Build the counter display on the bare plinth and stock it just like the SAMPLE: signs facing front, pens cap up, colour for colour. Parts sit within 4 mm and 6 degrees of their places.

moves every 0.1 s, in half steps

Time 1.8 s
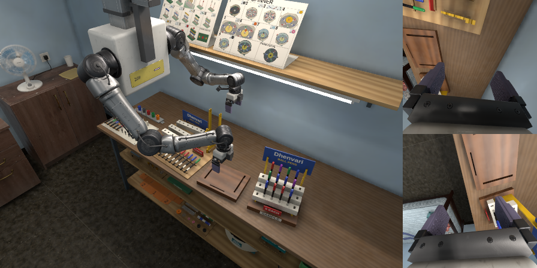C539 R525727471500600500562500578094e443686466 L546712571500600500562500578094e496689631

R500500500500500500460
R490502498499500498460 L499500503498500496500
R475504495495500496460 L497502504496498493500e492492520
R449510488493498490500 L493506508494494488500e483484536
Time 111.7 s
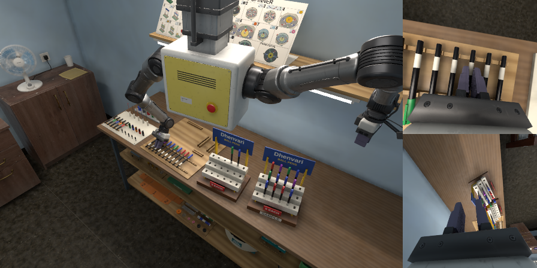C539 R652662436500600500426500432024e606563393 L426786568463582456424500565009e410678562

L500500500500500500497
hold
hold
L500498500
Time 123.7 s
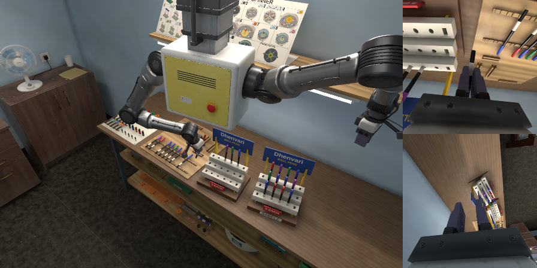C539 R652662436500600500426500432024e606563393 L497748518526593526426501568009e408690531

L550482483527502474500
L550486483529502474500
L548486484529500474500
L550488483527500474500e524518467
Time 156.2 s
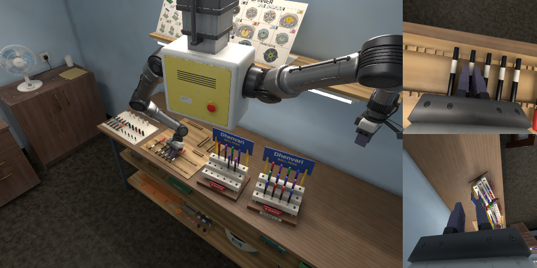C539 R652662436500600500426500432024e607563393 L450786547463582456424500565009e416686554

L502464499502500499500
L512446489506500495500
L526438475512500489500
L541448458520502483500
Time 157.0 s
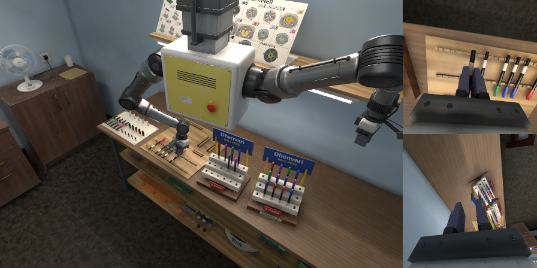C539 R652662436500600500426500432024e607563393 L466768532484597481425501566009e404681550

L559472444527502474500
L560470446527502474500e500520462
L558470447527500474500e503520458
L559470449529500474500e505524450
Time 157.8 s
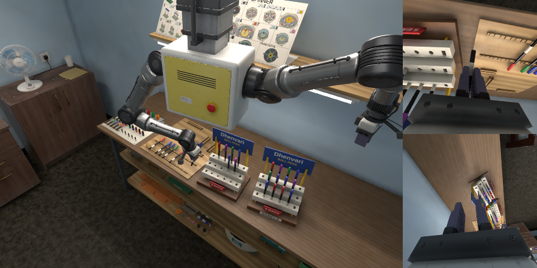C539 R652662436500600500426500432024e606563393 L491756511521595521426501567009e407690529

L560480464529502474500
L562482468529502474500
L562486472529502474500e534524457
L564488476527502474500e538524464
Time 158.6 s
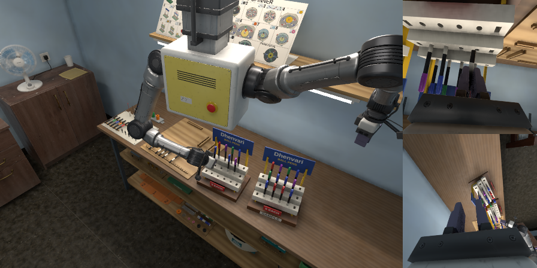C539 R652662436500600500426500432024e606563393 L518750499552565555427500569009e422700510

L570496504519502481500e555522489
L549508513511500490500
L526518511
L508516507
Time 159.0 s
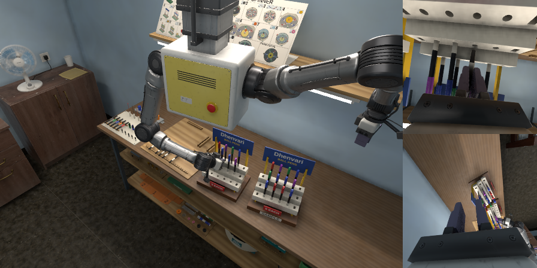C539 R652662436500600500426500432024e606563393 L527752501556558559428500569009e430703509

L503508505500500500500
hold
hold
hold
L498512501
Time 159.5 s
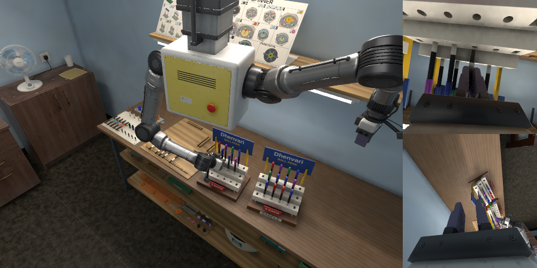C539 R652662436500600500426500432024e606563393 L527753502556557559428500569009e431703509

L498522501
L500528500
L502528499
L500524500
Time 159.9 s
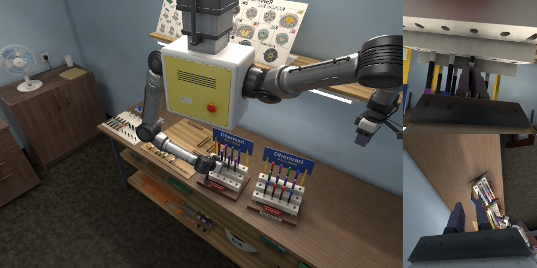C539 R652662436500600500426500432024e606563393 L527758502556557559428500569009e433704509

L500520500
L500514500
L500508500500500500504
hold
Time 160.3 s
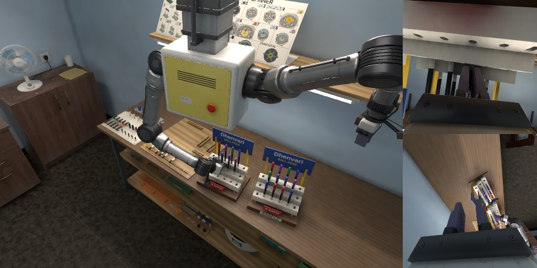C539 R652662436500600500426500432024e606563393 L527761502556557559428500569009e434704509

L500502500
hold
hold
hold
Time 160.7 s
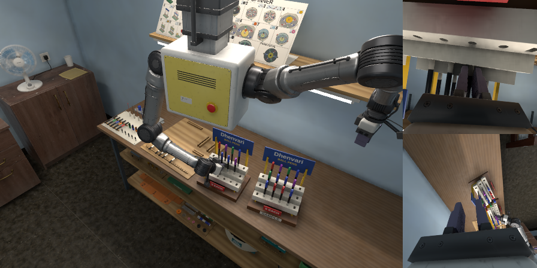C539 R652662436500600500426500432024e606563393 L527761502556557559428500569013e434704509

hold
hold
L497498499500500500509
L487494489
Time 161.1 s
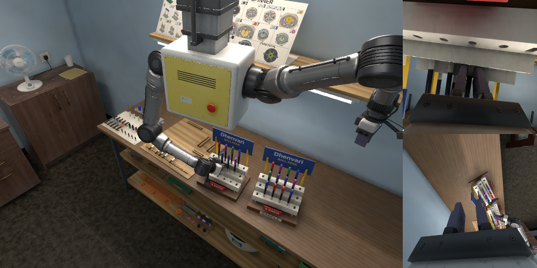C539 R652662436500600500426500432024e606563393 L527761502556557559428500569021e434704509

L474490475
L454482463496500502500e464488492
L438478463492500506500e451482496
L431486489485500515500
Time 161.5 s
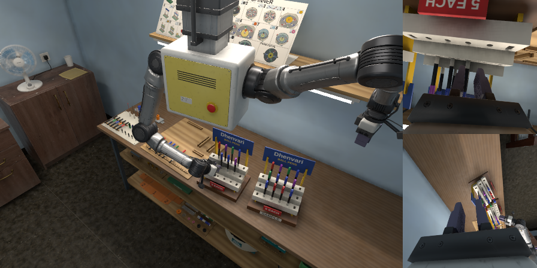C539 R652662436500600500426500432024e606563393 L518758495555560558428500569022e426701507

L434494516477500521500
L437498535473498526500
L435500536471498526500e449476545
L436502533473500526500e454476551
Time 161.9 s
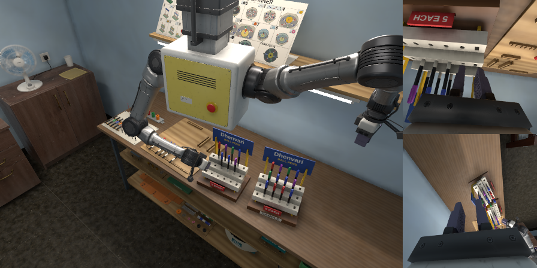C539 R652662436500600500426500432024e606563393 L504757500543579545427501568022e414696514

L436502538473500526500e460474553
L436504542473498526500e463472555
L437506544473498526500e467472558
L438510546471498526500e472470562
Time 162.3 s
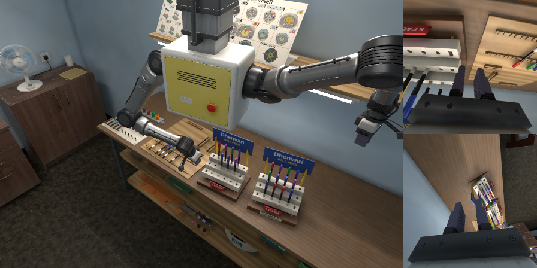C539 R652662436500600500426500432024e606563393 L491758509527592528427501568022e406690526

L438514550471498526500e477468564
L438518555473498526500e480468565
L437520557473500526500
L437520557471500526500
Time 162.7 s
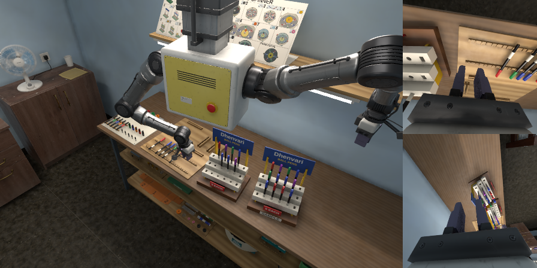C539 R652662436500600500426500432024e606563393 L477761520508599508426501567022e402684539

L437520557471498526500
L438520559471498526500
L437520557471498526500
L438518559471498526500
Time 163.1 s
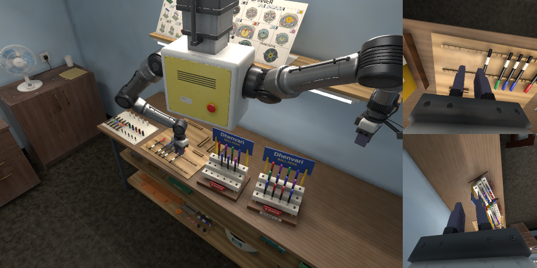C539 R652662436500600500426500432024e606563393 L464766533489599487425501566022e400677550

L439518557471498526500
L440518558471500526500
L440518558473500526500
L443522555474498523500
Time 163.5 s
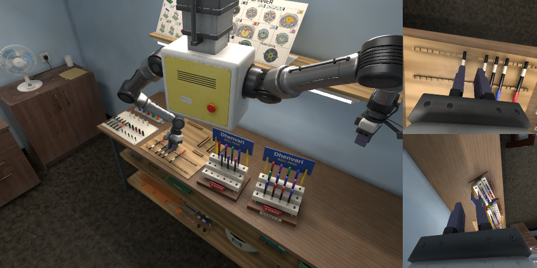C539 R652662436500600500426500432024e606563393 L451769545471590467425500566022e402675558

L450530546477498521500
L470534529485500515500
L489534513
L496524502e515510503
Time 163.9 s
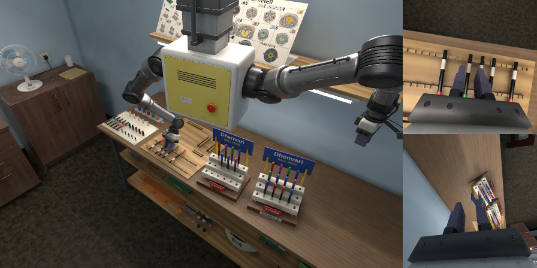C539 R652662436500600500426500432024e606563393 L444776552463582456424500565022e408678559

L500512500
hold
hold
hold
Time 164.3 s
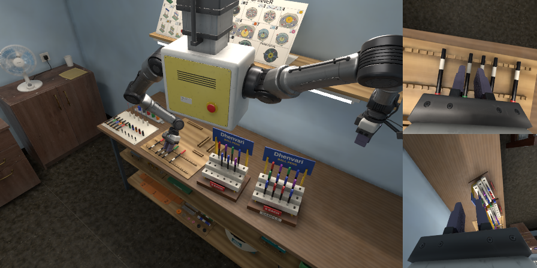C539 R652662436500600500426500432024e606563393 L444778552463582457424500565022e409678560

hold
L499514498
L499530498
L501534497
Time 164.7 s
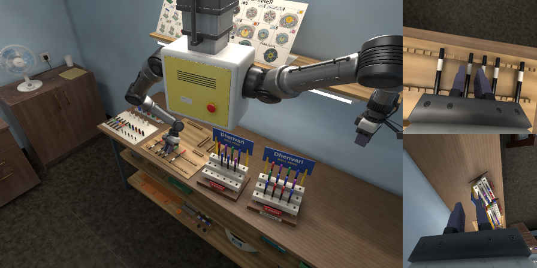C539 R652662436500600500426500432024e606563393 L444782552463582457424500565022e410680559

L503530501
L501522502
L500516500500500500486
L500508500
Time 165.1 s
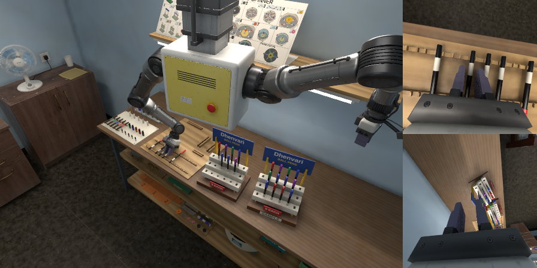C539 R652662436500600500426500432024e606563393 L444786552463582456424500565021e413683558

L500506500
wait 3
L500500500500500500497
hold
hold
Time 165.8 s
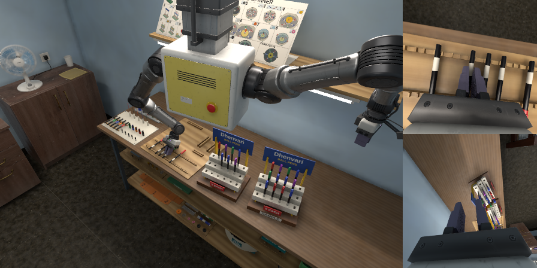C539 R652662436500600500426500432024e606563393 L444786552463582456424500565009e414683558

L502484499
L504464498502500499500
L512446489506500495500
L524438476512500489500
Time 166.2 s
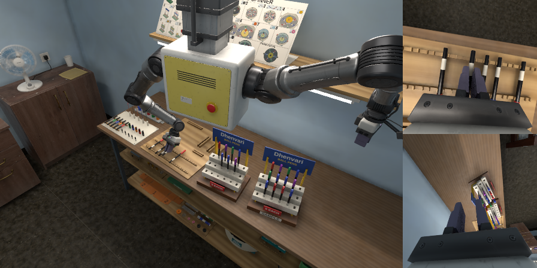C539 R652662436500600500426500432024e606563393 L446778550465584459424500565009e409679559

L540450459519500481500
L552466448524502476500
L558476443527502474500
L559476444527500474500
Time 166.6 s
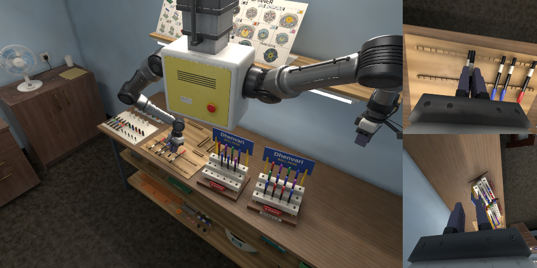C539 R652662436500600500426500432024e606563393 L457770540480595476425500566009e402676555

L557474445527500474500
L560472446527500474500
L559472444527502474500
L558474447527502474500e499520460
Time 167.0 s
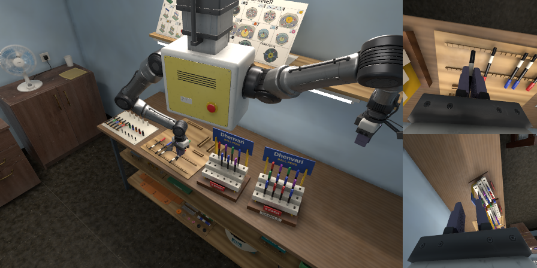C539 R652662436500600500426500432024e606563393 L469764528498600496425501567009e400679547

L556474448529502474500e504524455
L559472449529500474500
L559472449527500474500
L558472452527500474500
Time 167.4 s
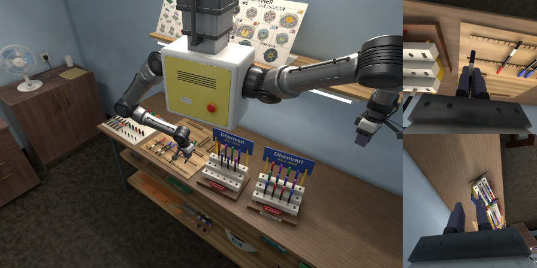C539 R652662436500600500426500432024e606563393 L482759517517597516426501567009e401684537

L559476458529502474500
L558478461529502474500e520526447
L559480467530502475500e524526451
L558482472530502475500e525524453
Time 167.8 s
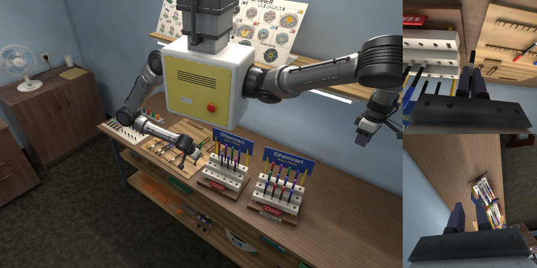C539 R652662436500600500426500432024e606563393 L494754510534587536427501568009e405690525

L557484475527502474500
L557484479527500474500
L558486481527500474500
L561486482527502474500
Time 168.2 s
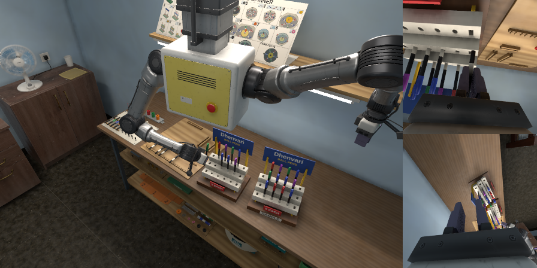C539 R652662436500600500426500432024e606563393 L507751505549570552427500569009e412695515

L564490494525502478500e546524480
L565496509520502483500e551526494
L549508515512500489500
L524518512504500495500
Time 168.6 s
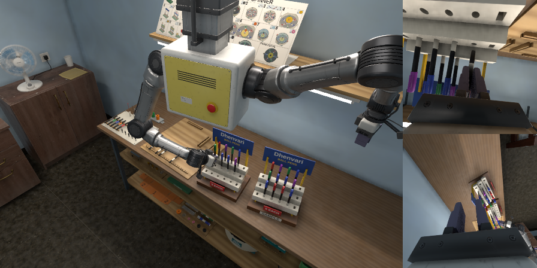C539 R652662436500600500426500432024e606563393 L518751506556558559428500569009e421700512

L507516505
L503508505
hold
hold
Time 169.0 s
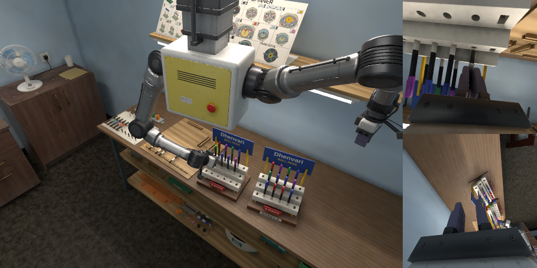C539 R652662436500600500426500432024e606563393 L519753507556558559428500569009e422700513

hold
hold
L500512500
L500522500
L500528500
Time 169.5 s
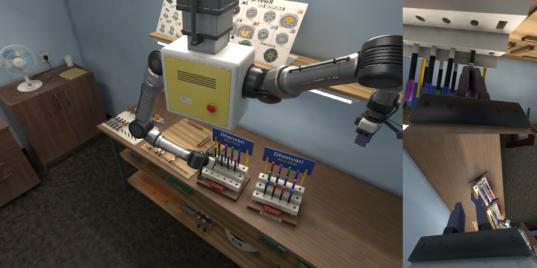C539 R652662436500600500426500432024e606563393 L519755507556558559428500569009e423700513

L500528500
L500526500
L500520500
L499514498
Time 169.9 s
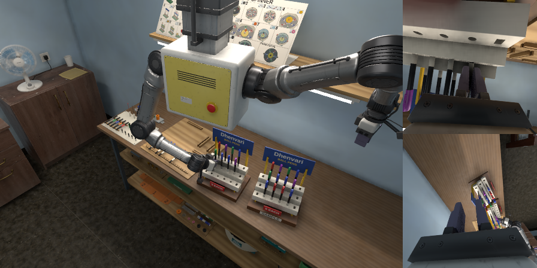C539 R652662436500600500426500432024e606563393 L519760507556558559428500569009e425701512

L499508498500500500504
L500504500
hold
hold
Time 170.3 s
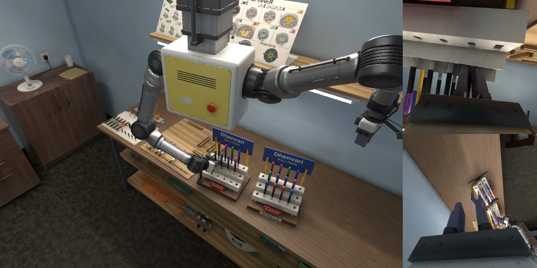C539 R652662436500600500426500432024e606563393 L519762507557557559428500569013e425701512

L500500500
hold
hold
hold
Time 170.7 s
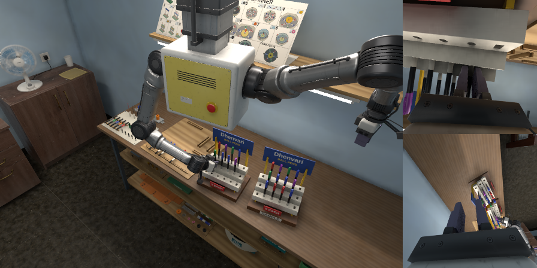C539 R652662436500600500426500432024e606563393 L519762507556558559428500569013e425701512

L489494488500500500509
L475488474
L453482461497500504500e467484493
L438478463492500506500e453478497
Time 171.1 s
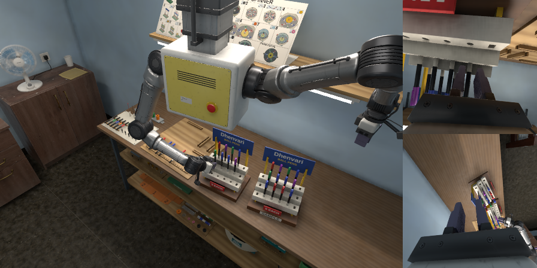C539 R652662436500600500426500432024e606563393 L513759502556558559428500569022e421700510

L433484488483498515500e445474511
L436494515475498522500e447472528
L441498533474500523500e452472541
L439500534473500526500e454470546
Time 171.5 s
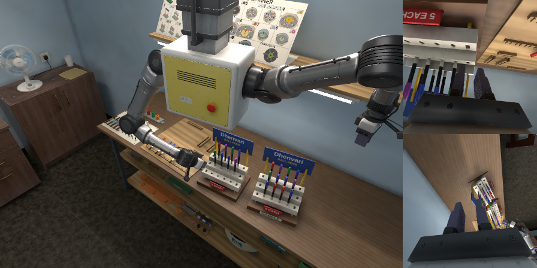C539 R652662436500600500426500432024e606563393 L500757503547574549427501569022e410694515

L439502534473498526500e460470548
L441502538473498526500e464470552
L441506542473498526500e468470560
L438508546471500526500
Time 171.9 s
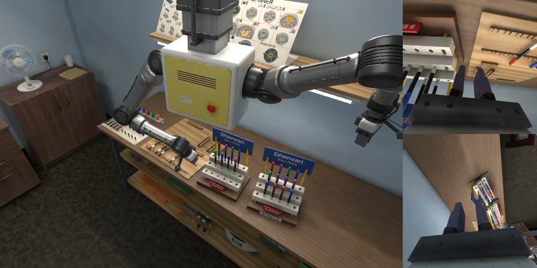C539 R652662436500600500426500432024e606563393 L487758511531590532427501568022e402687527

L439512548471500526500
L439516552471498526500
L440520554473498526500
L440520558473498526500
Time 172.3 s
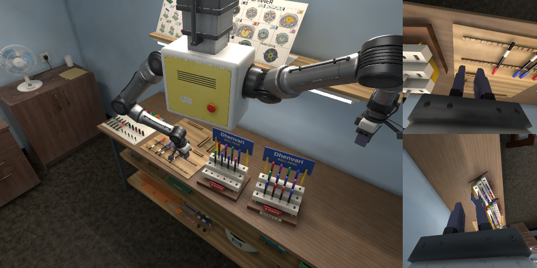C539 R652662436500600500426500432024e606563393 L474761522513598513426501567022e398680540

L438520559471498526500
L438518559471498526500e499466564
L438518559471500526500
L440518558471500526500
